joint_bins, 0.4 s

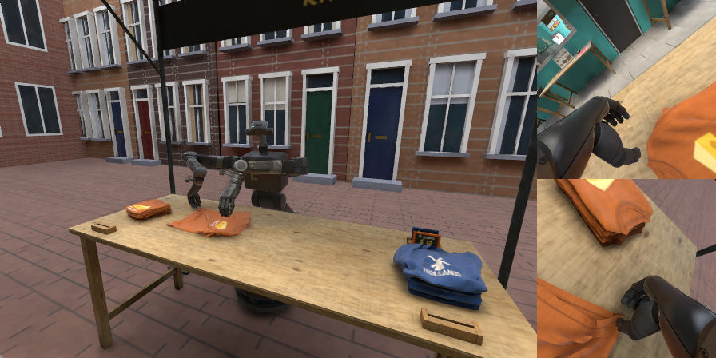R joints 117 64 -111 122 84 -96 146, 411 -306 32, 0 34 -94, 1 -94 -34, 26, tips 15 27 124, 21 67 126, 4 68 126, -12 67 121, -28 70 110. L joints 113 26 -98 82 71 -70 61, 647 99 133, 0 0 -100, -100 0 0, 56, tips 15 -12 125, 21 -82 125, 4 -82 126, -13 -83 121, -28 -85 110. Torso joints 184. Base. Camera 1568 746 545, -88 -41 -22, -42 91 0

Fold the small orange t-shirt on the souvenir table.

138 133 133 129 127 116 102 97 128 125 128 128 131 128 128 131 128 128 131 128 128 131 128 128 128 128 128 128 128 128 149 128 128 128 128 128 128 128 128 128 128 128 128 128 128 128 128 128 128 128
